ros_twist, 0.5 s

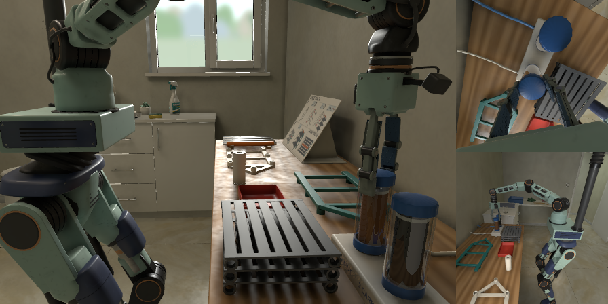R 629 -244 179, 0 0 -100, -79 -61 0, 57. Base. Camera 350 -767 354, 2 97 -23, 100 -3 -1

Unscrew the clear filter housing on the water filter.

twist: {linear: {x: 0.000, y: 0.001, z: 0.004}, angular: {x: 0.01, y: 0.00, z: 1.50}}
gripper: {position: 0.042}
cmd_vel: {linear: {x: 0.000, y: 0.000}, angular: {z: 0.000}}
